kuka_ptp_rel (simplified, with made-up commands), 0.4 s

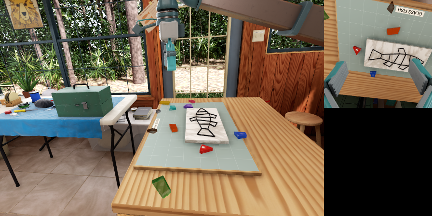R joints 7 108 207 238 0 -108 -8, 904 -101 265, 0 0 -100, 2 -100 0, 96. Torso joints 603. Base. Camera 944 466 346, -1 -93 -36, -100 3 -6

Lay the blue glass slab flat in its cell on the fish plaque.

PTP_REL {A1 0.06, A2 -2.60, A3 -41.7, A4 -42.4, A5 0.01, A6 2.58, A7 -26.23}
GRIP(52.7)
